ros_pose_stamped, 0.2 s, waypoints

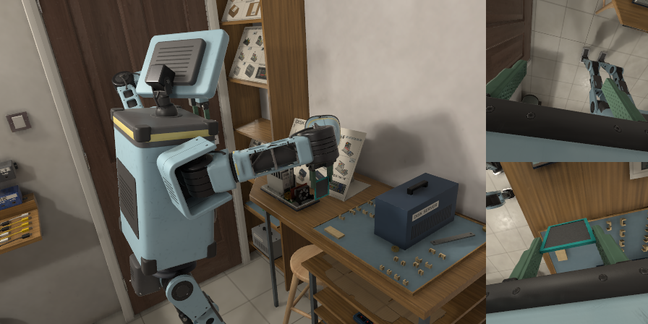R 519 -162 161, -1 0 -100, 100 0 -1, 71. L 312 410 348, 0 0 -100, 0 -100 0, 110. Base. Camera -308 -1102 791, 43 81 -39, 85 -51 -12
right_pose: {position: {x: 0.5191, y: -0.1625, z: 0.1609}, orientation: {x: -0.707, y: -0.707, z: 0.003, w: 0.003}}
right_gripper: {position: 0.0708}
left_pose: {position: {x: 0.3119, y: 0.4100, z: 0.3484}, orientation: {x: -1.000, y: 0.000, z: 0.000, w: 0.001}}
left_gripper: {position: 0.1100}
base: {forward: 0.0000, left: 0.0000, turn_left: 0.000}

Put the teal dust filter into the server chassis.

right_pose: {position: {x: 0.5241, y: -0.1096, z: 0.1659}, orientation: {x: -0.707, y: -0.708, z: 0.001, w: 0.003}}
right_gripper: {position: 0.0608}
left_pose: {position: {x: 0.3118, y: 0.4102, z: 0.3482}, orientation: {x: -1.000, y: 0.000, z: 0.000, w: 0.000}}
base: {forward: 0.0001, left: 0.0000, turn_left: 0.000}
